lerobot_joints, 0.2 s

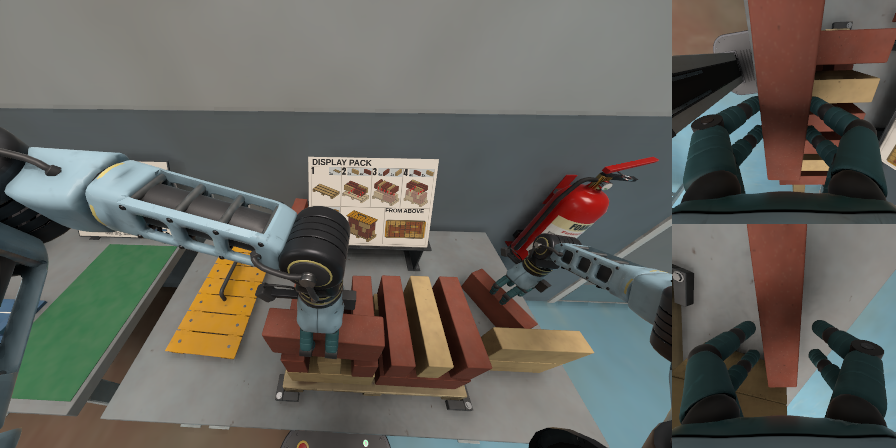R joints 63 65 -96 51 -79 59 -123, 445 -571 123, 0 1 -100, 29 -96 -1, 58, tips 18 -37 131, 19 37 131, -19 37 131, -19 -37 131. L joints 111 19 -100 125 -75 77 94, 287 3 371, -1 1 -100, 99 -15 -1, 43, tips 19 30 130, 19 -29 131, -19 -29 131, -19 30 131. Torso joints 756. Base. Camera 137 -9 779, 70 -5 -71, -7 -100 0
{"right_j1.pos": 63.0, "right_j2.pos": 64.7, "right_j3.pos": -95.9, "right_j4.pos": 51.3, "right_j5.pos": -79.0, "right_j6.pos": 59.3, "right_j7.pos": -123.0, "right_grip.pos": 52, "right_thumb_x.pos": 18.3, "right_thumb_y.pos": -37.1, "right_thumb_z.pos": 131.2, "right_index_x.pos": 18.6, "right_index_y.pos": 37.0, "right_index_z.pos": 131.0, "right_middle_x.pos": -18.6, "right_middle_y.pos": 37.2, "right_middle_z.pos": 131.0, "right_ring_x.pos": -18.6, "right_ring_y.pos": -36.9, "right_ring_z.pos": 131.0, "left_j1.pos": 110.8, "left_j2.pos": 19.4, "left_j3.pos": -99.8, "left_j4.pos": 125.5, "left_j5.pos": -75.0, "left_j6.pos": 77.2, "left_j7.pos": 94.2, "left_grip.pos": 38, "left_thumb_x.pos": 19.1, "left_thumb_y.pos": 30.3, "left_thumb_z.pos": 130.2, "left_index_x.pos": 18.6, "left_index_y.pos": -28.8, "left_index_z.pos": 130.7, "left_middle_x.pos": -18.6, "left_middle_y.pos": -28.8, "left_middle_z.pos": 131.0, "left_ring_x.pos": -18.6, "left_ring_y.pos": 30.3, "left_ring_z.pos": 131.0, "t1.pos": 756.4, "forward.pos": 0.0, "left.pos": 0.0, "turn_left.pos": 0.0}

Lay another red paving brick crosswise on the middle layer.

{"right_j1.pos": 63.1, "right_j2.pos": 64.9, "right_j3.pos": -95.9, "right_j4.pos": 51.6, "right_j5.pos": -79.1, "right_j6.pos": 59.3, "right_j7.pos": -122.8, "right_grip.pos": 52, "right_thumb_x.pos": 18.3, "right_thumb_y.pos": -37.1, "right_thumb_z.pos": 131.2, "right_index_x.pos": 18.6, "right_index_y.pos": 37.3, "right_index_z.pos": 131.0, "right_middle_x.pos": -18.6, "right_middle_y.pos": 38.2, "right_middle_z.pos": 131.1, "right_ring_x.pos": -18.6, "right_ring_y.pos": -36.7, "right_ring_z.pos": 131.0, "left_j1.pos": 109.6, "left_j2.pos": 16.2, "left_j3.pos": -100.5, "left_j4.pos": 124.5, "left_j5.pos": -77.0, "left_j6.pos": 75.8, "left_j7.pos": 98.5, "left_grip.pos": 25, "left_thumb_x.pos": 18.9, "left_thumb_y.pos": -1.9, "left_thumb_z.pos": 117.7, "left_index_x.pos": 18.6, "left_index_y.pos": 15.4, "left_index_z.pos": 107.7, "left_middle_x.pos": -18.6, "left_middle_y.pos": 16.2, "left_middle_z.pos": 106.9, "left_ring_x.pos": -18.6, "left_ring_y.pos": -15.9, "left_ring_z.pos": 107.1, "t1.pos": 756.8, "forward.pos": 0.0, "left.pos": -0.1, "turn_left.pos": 0.0}
